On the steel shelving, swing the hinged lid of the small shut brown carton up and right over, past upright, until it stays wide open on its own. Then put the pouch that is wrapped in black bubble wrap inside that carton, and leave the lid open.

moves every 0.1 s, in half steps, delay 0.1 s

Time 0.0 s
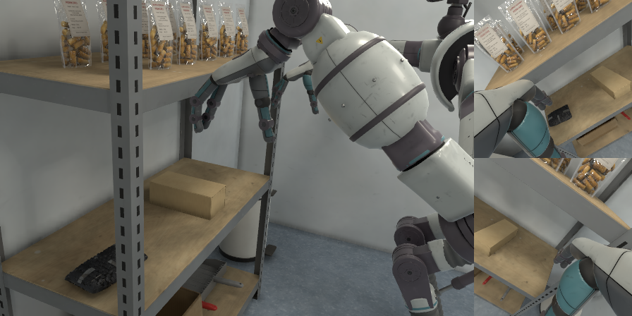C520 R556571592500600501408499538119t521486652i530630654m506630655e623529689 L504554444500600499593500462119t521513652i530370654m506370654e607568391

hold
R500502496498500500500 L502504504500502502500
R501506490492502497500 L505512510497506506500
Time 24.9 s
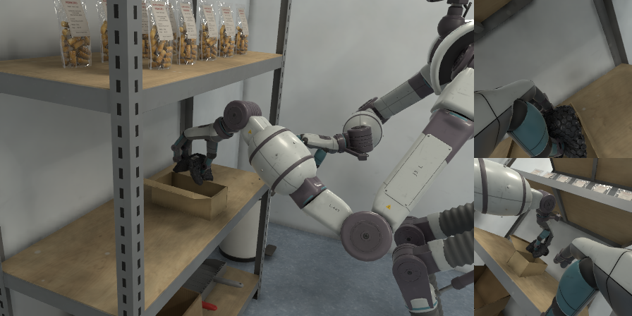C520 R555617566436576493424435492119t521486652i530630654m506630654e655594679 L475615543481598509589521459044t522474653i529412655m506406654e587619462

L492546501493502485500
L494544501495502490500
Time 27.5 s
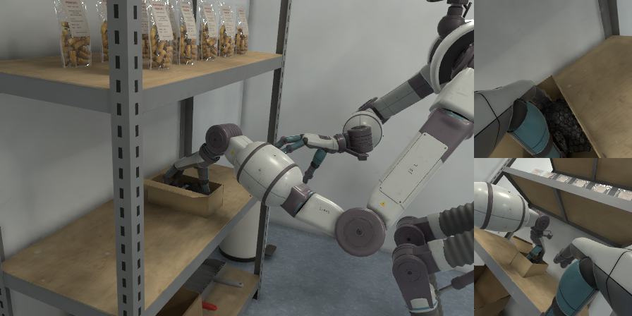C520 R555617566436576493424436492119t521486652i530630654m506630654e655594679 L473639543497600501590503457119t522514651i530369653m506370655e586619466

L502450498504500504500
L504438498503500506500
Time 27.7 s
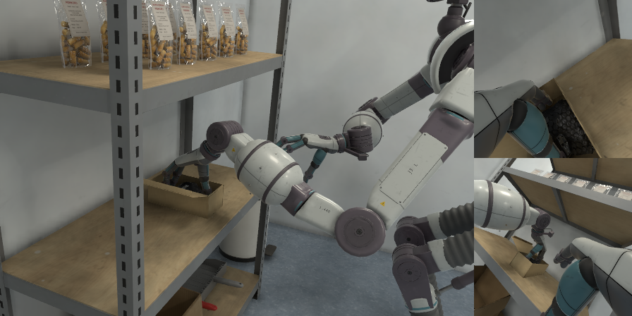C520 R555617566436576493424435492119t521486652i530630654m506630654e655594679 L473636543495600502590505457119t522514651i530370653m506370655e585619466

L515434493503500508500
L525434486505500512500
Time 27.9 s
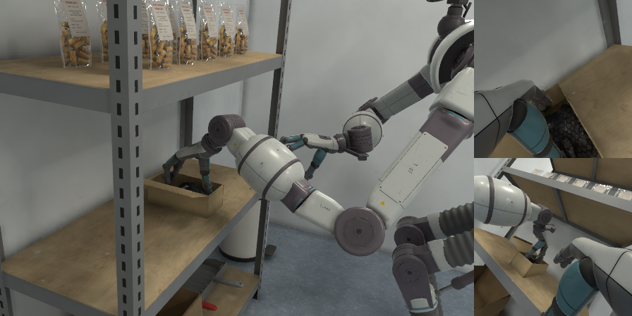C520 R555617566436576493424435492119t521486652i530630654m506630654e655594679 L473629543493600503590508457119t522514651i530370653m506370655e584618465

L542436475507500515500
L557440467509500517500
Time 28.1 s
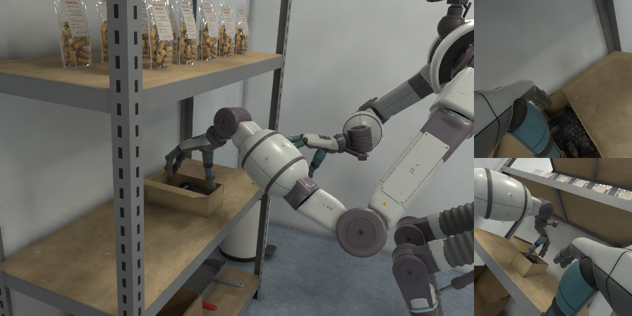C520 R555617566436576493424436492119t521486652i530630654m506630654e655594679 L477621541487599506589514457119t522514651i530370653m506370655e588619460

L576450460509500515500
L586458453507500513500
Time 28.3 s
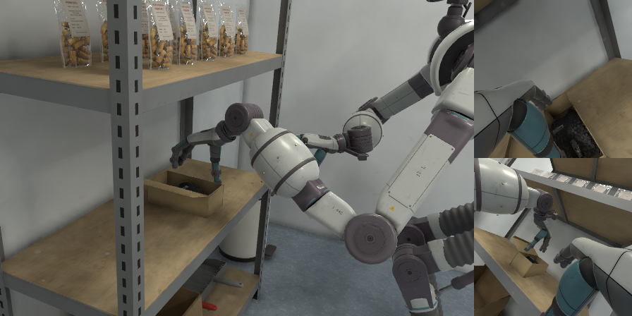C520 R555617566436576493424436492119t521486652i530630654m506630654e655594679 L481616539482598508589519458119t522514651i530370653m506369655e590620458

L593468448503500508500
L595476446502500504500
